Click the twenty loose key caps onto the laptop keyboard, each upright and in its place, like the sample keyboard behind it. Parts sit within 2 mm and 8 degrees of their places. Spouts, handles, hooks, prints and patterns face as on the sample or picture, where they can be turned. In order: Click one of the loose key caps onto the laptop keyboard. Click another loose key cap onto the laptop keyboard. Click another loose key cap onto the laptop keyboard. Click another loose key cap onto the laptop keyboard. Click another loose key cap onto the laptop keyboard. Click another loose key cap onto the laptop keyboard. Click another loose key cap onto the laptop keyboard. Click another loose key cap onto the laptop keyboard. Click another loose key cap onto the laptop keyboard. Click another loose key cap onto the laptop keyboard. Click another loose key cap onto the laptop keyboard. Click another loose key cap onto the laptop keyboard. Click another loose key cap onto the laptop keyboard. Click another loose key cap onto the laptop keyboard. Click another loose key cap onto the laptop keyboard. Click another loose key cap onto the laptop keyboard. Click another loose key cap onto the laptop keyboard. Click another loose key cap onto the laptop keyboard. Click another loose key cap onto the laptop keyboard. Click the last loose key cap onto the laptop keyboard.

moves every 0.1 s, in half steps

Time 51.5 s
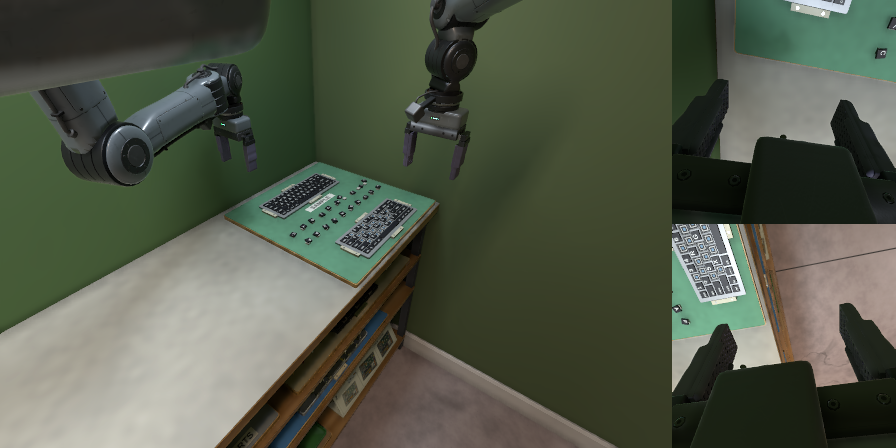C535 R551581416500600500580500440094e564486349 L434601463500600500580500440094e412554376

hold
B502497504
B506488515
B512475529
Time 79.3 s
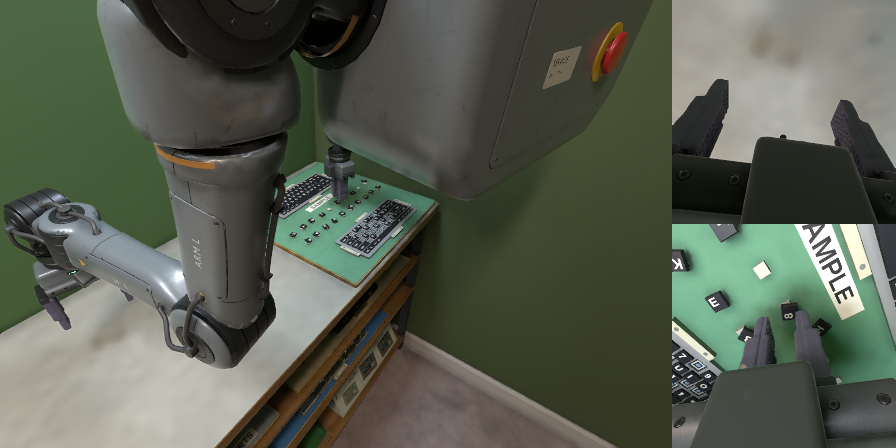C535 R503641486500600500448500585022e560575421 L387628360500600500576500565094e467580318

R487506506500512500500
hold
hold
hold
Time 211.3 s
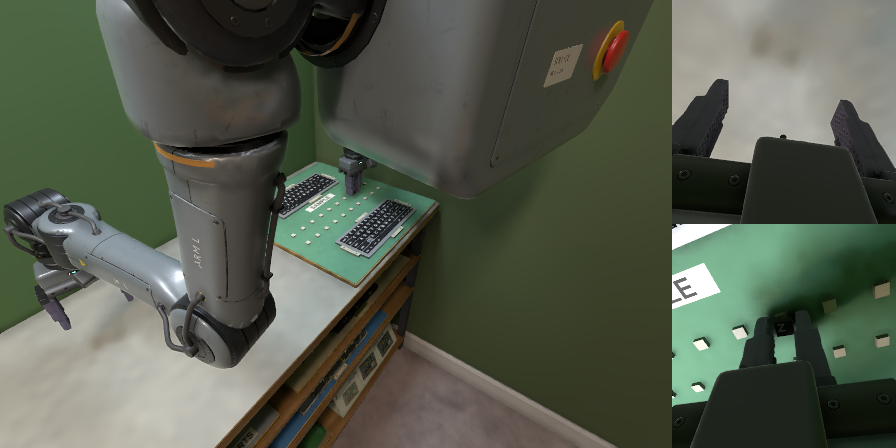C535 R515645501500600500571500571022e560573425 L387628360500600500576500565094e467580318

hold
hold
hold
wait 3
R501488497
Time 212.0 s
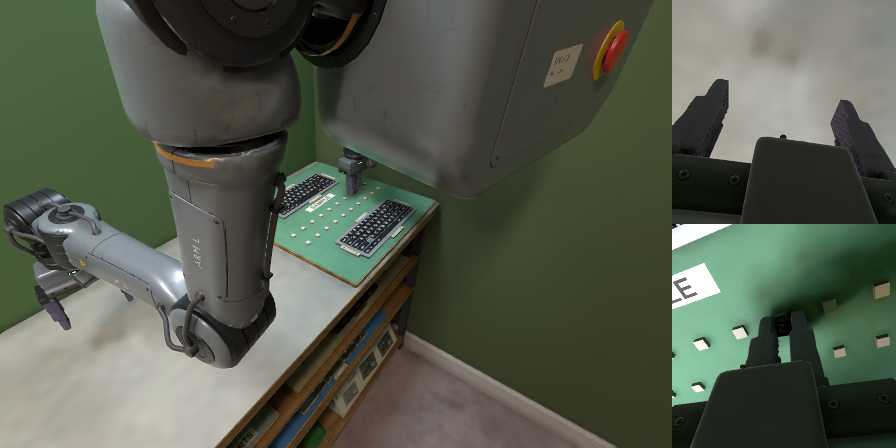C535 R515645501500600500571500571015e560573425 L387628360500600500576500565094e467580318

R501476493
R503480474500496500500
R506488448500494500500
R509492420500494500500
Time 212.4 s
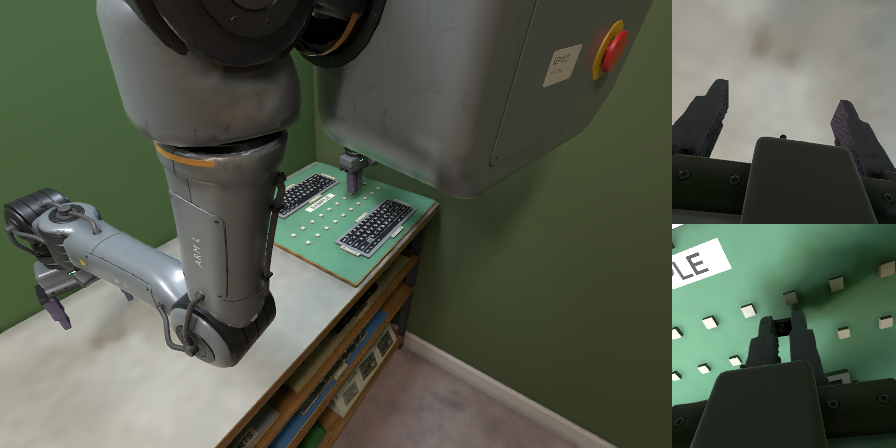C535 R516641496500600500569500572015e562576419 L387628360500600500576500565094e467580318

R514492402500494500500
R515496395
R515498395499496498500
R514498397499494498500
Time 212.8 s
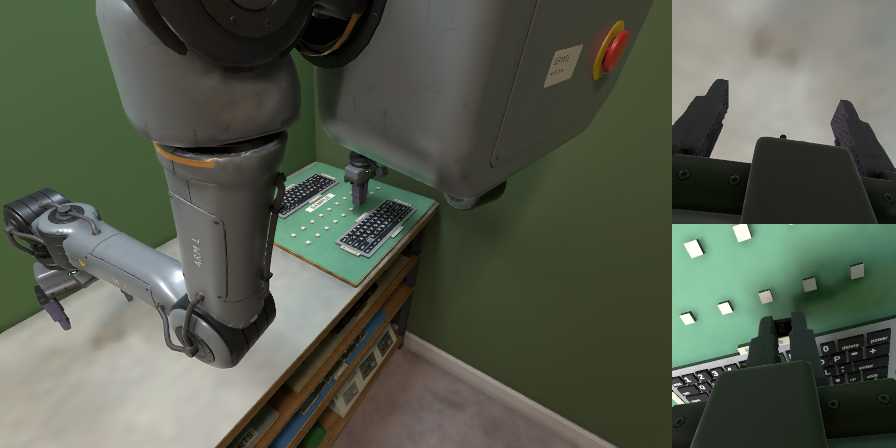C535 R519640473500600501566499575015e570581399 L387628360500600500576500565094e467580318

R513500395498494501500
R513502395498494501500
R514504397500494500500
R513504409500494500500
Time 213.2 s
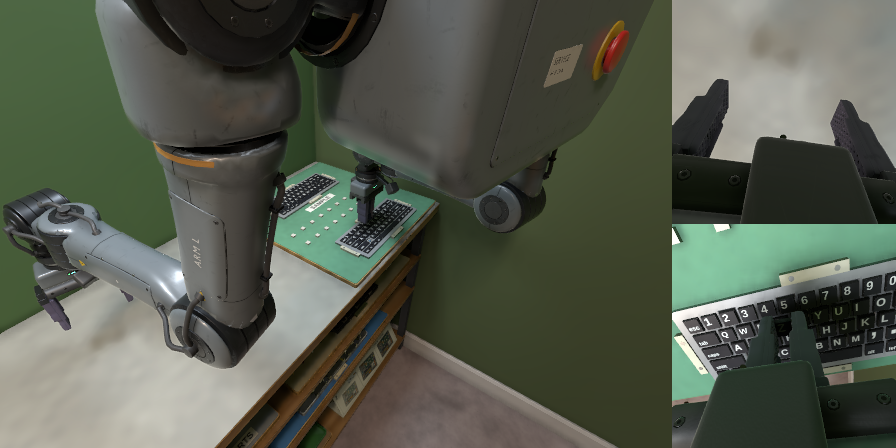C535 R522640450500600501563499578015e582581382 L387628360500600500576500565094e467580318

R511506423498494501500
R506508444498494501500
R504508462
R503504483500498500500
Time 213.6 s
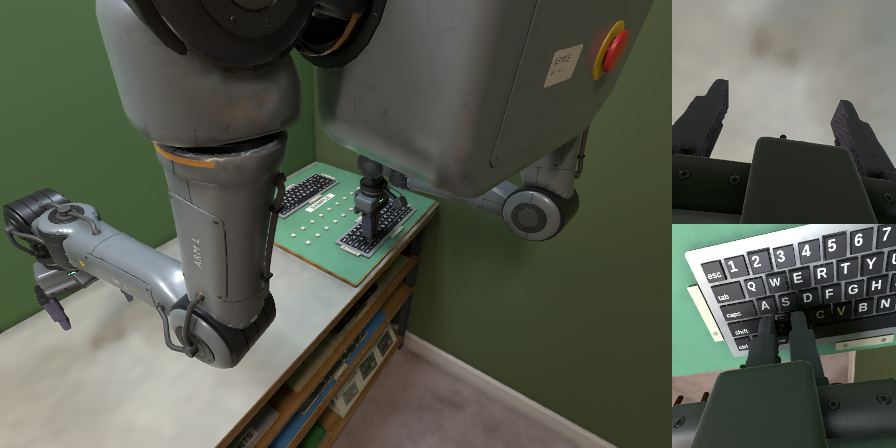C535 R524641437500600500560500580015e590579376 L387628360500600500576500565094e467580318

hold
R500500500
hold
R500502500
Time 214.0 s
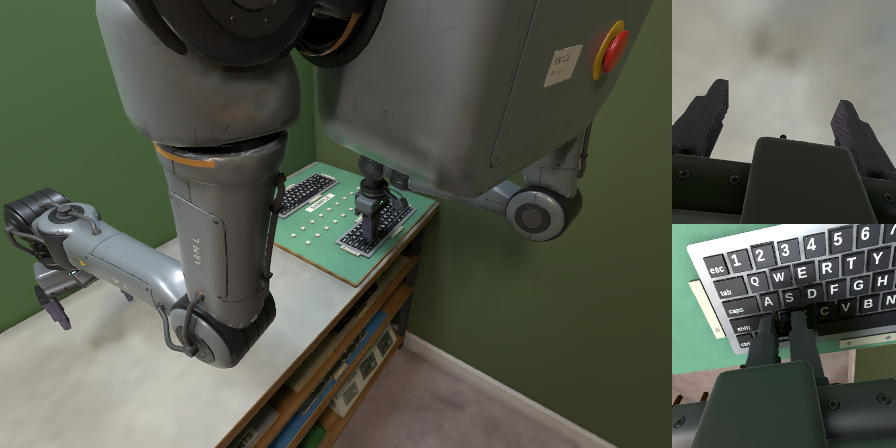C535 R524641437500600500559500580015e590579376 L387628360500600500576500565094e467580318

R501510502
R499516503499500498500
R500516500
R500512500500500500510
